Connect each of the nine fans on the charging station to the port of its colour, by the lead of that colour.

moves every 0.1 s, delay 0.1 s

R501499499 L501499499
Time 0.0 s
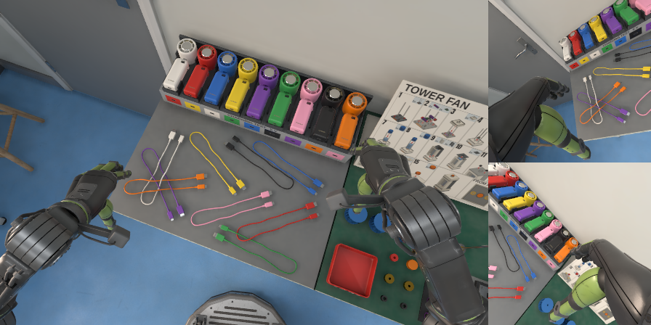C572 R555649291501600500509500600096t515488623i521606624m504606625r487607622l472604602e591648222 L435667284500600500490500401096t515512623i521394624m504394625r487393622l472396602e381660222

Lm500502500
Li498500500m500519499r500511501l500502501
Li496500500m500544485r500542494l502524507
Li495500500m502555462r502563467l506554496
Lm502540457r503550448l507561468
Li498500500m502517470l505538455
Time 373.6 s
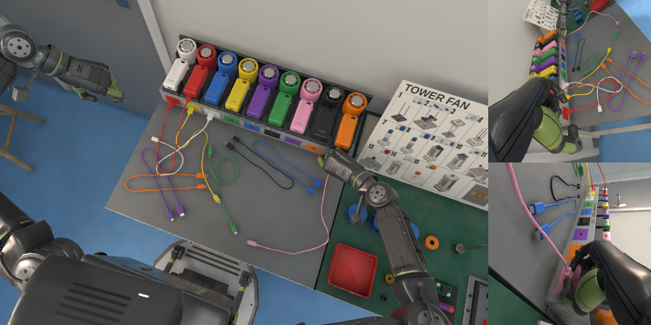C572 R569730331517572568405493532005t518533607i519560608m507546563r490543555l479541550e588673223 L413682351501600500400501507026t516481606i516425607m506456574r490460566l479461559e346652300

hold
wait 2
R504501508500501501500t503528479i505474480
R504501507502500499500t504529478i506473479
R504501508501500500500
R504501509500500502500t503529479i506473478
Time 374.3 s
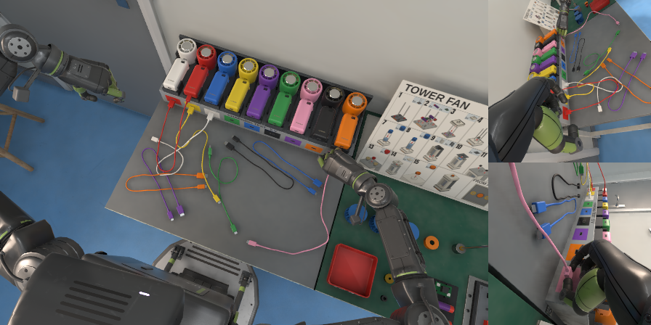C572 R569730331518569570405493531005t519534606i518561608m507546563r490543556l478542550e588674221 L413682351501600500400501507026t516481606i516425607m506456574r490460566l479461559e345652300

R504501510498500500500
R504501511497501498500e499494512
R505501511498501500500e499497510
R505501512500501503500e499502508
R506501512499501502500
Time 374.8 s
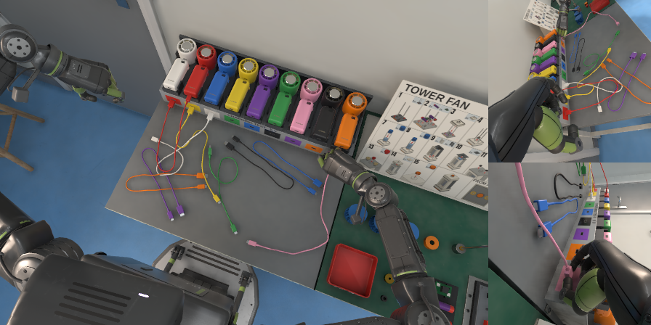C572 R570730331517569570405493530004t519534606i518561608m507546563r490543555l479541550e588674222 L413682351501600500400501507026t516481606i516425607m506456574r490460566l479461559e346652300

R506501512498502500500
hold
hold
R505501512498501502500
R505501511
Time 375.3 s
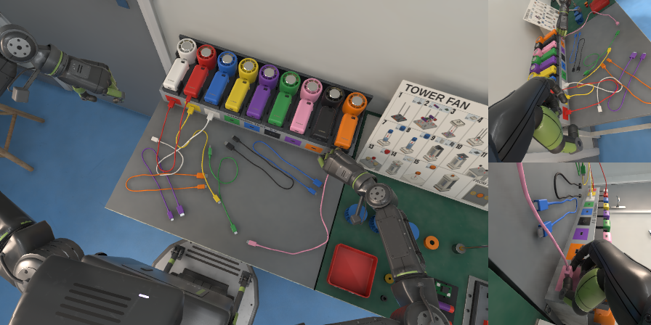C572 R570730332518569570405493530004t519534606i518562608m507546563r490543556l478541550e588674222 L413682351501600500400501507026t516481606i516425607m506456574r490460566l479461559e346652300

hold
hold
R502500505t502527481i506473480
R500499499t501521488i504479487
R499499499t500508496i501492496l500501500
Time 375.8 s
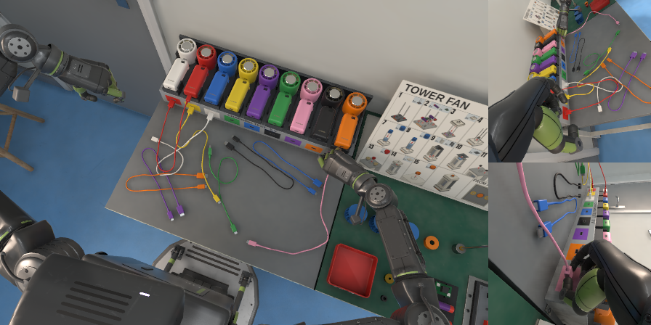C572 R569730331518569570405493531004t519534606i518561608m507546563r490543556l478542551e588673221 L413682352500600500400500507026t516481606i516425607m506456574r490460566l479461559e346652300

Rt500499500i500501500l501500500
Rt501496501i500503500l500499500
Rt501496500i500505500l500499500
hold
R500500500499500500500
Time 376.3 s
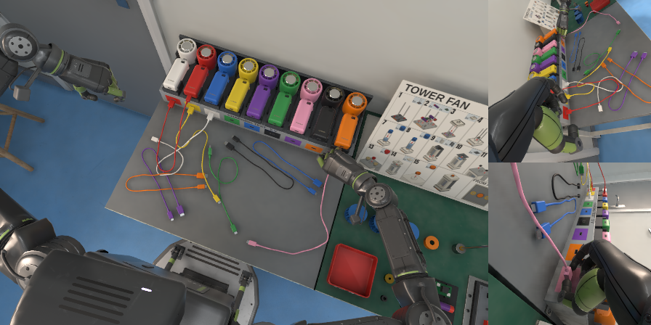C572 R569730331517570569405492531011t520530606i518565608m507546563r489543555l478541550e588673221 L413682352500600500400500507026t516481606i516425607m506456574r490460566l479461559e345652300

Rl501501500
R500500499
R500500497500501498500
R499500495502502496500l500500501
R498499495503502495500m500499502r500499502
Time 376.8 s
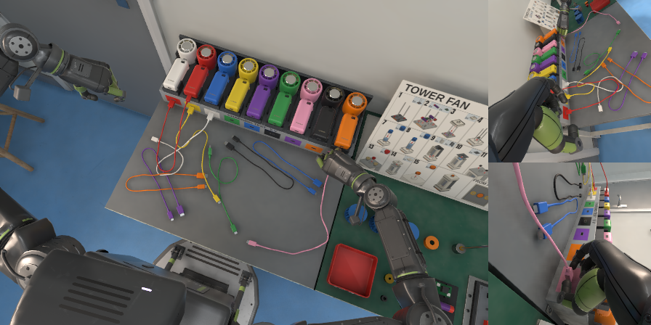C572 R569730331521569570406495533012t520529606i518566608m507546563r489543555l478542550e588672220 L413682352500600500400500507026t516481606i516425607m506456574r490460566l479461559e345652300

R497499494502502495500t499499500m500499505r501497503l501498505
R498499496501501497500t498499500m500500506r500499505l501499504
Rm500500506r500499503l501498506
Rm500500505r500499506
Rm500499504r500499505l500499504
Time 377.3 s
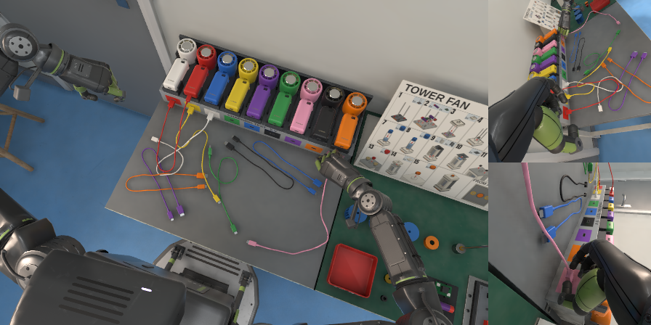C572 R569730329525566571406499534012t518528606i518566608m507545571r490541562l479539557e588671219 L413682352500600500400500507026t516481606i516425607m506456574r490460566l479461559e345652300

Rt500505500i500495500m500499504r500500504l500500503
Rm500499502r500500502
Ri500495500
hold
Rt500501498i501495497l500500499
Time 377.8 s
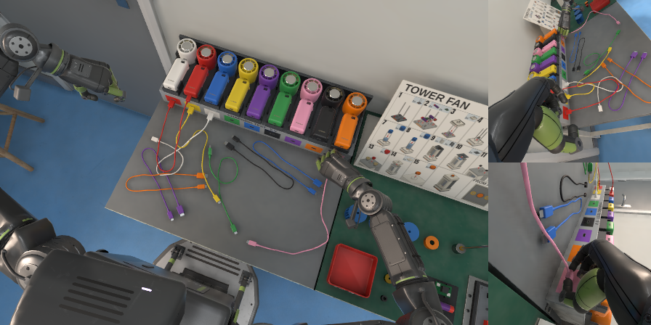C572 R569730329525566571406499534005t518532607i518562609m507543574r490540566l479539560e588671219 L413682352500600500400500507026t516481606i516425607m506456574r490460566l479461559e345652300

Rt501511494i503487492m500500497r500501498l500500498
Rt502519489i504480487r500500497l501500497
Rt502521488i504479486m500500497r500500497
Rt503523487i504477485m500500497r500500497l501501497
Rt503523486m500500497r500500497
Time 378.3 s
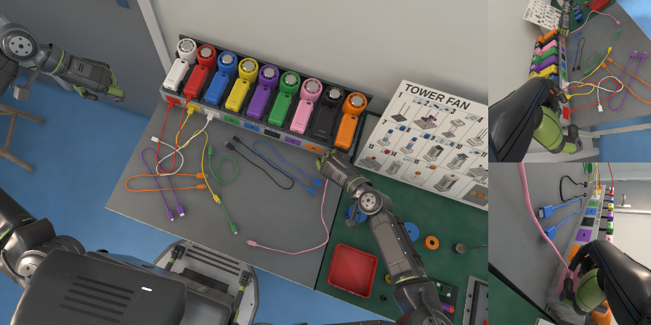C572 R569730329525566571406499534004t518533606i519561608m507543570r490540562l479540556e588671219 L413682352500600500400500507026t516481606i516425607m506456574r490460566l479461559e345652300

Ri505477484m500500497r500500497l500500498
Rm500500497r500500497l500500498
hold
R501499500t504526482i507474480m500500497r500501497l500501498
R502499502t504528480i507472478m500500497l500501498
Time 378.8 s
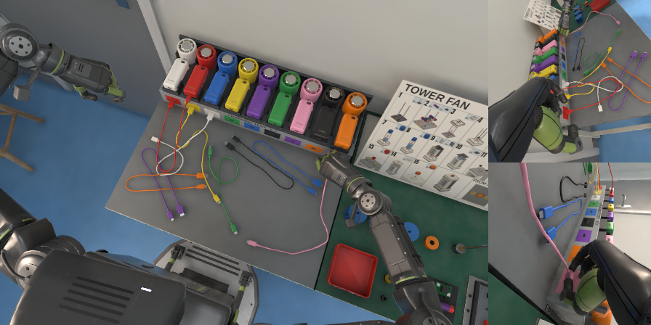C572 R569730329525566571406499534004t518533606i518561609m507543566r490540558l479540553e588671219 L413682352501600500400501507026t516481606i516425607m506456574r490460566l479461559e345652300

R503500505501499500500i507472477m500501498
R504500507m500501498r500501499l500501499
R505500508m500501499
R506500508500500501500
R506501508r499501499
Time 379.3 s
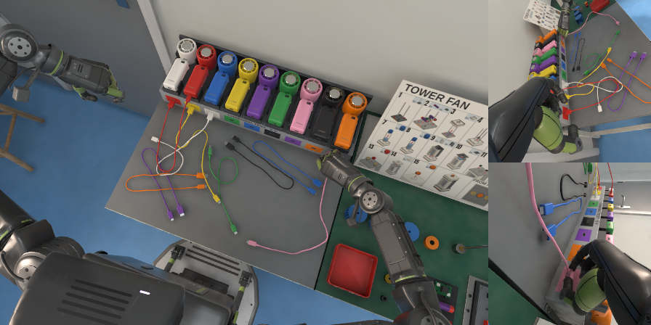C572 R569730330523566571405498532004t519534606i518562608m507545563r490542556l478542551e588672220 L413682352501600500400501507026t516481606i516425607m506456574r490460566l479461559e345652300

R505500507501500500500
R504501508501501499500
R504500509500501498500
hold
R504500509
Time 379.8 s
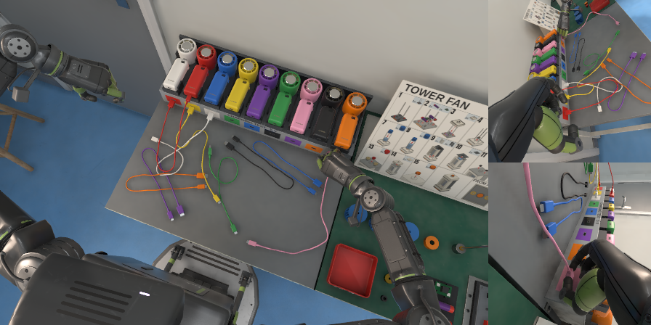C572 R570730331524566571405500532004t519534605i518562608m507545563r490542556l478542551e588672221 L413682351501600500400501507026t516481606i516425607m506456574r490460566l479461559e346652300

R505499509
R505500509
R505500509501501500500
R504500508
R503500507
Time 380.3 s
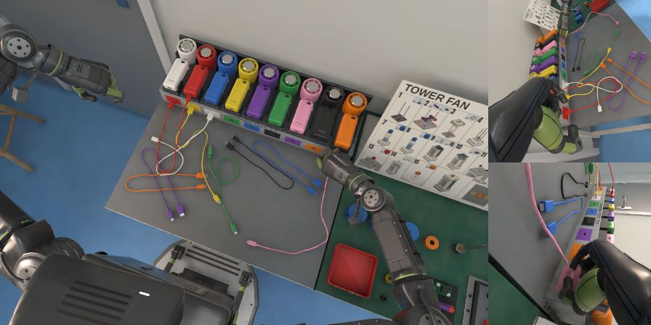C572 R570730331524566571405500532004t520534605i518562607m507545563r490542556l478542551e588672221 L413682351501600500400501507026t516481606i516425607m506456574r490460566l479461559e346652300

hold
hold
hold
R503500507500502500500
R504499507500503500500
R505500508
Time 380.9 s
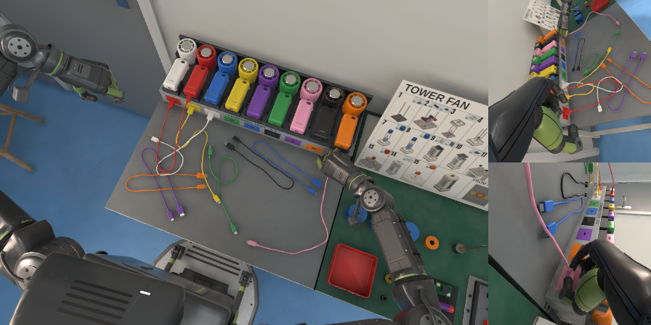C572 R570730331524567571406500533004t519534605i518562607m507545563r490542556l478542551e588672221 L413682351501600500400501507026t516481606i516425607m506456574r490460566l479461559e345652300

R506500509501502501500
R506500510501501499500
R506500510500501497500
R505499509
R505499507501501500500
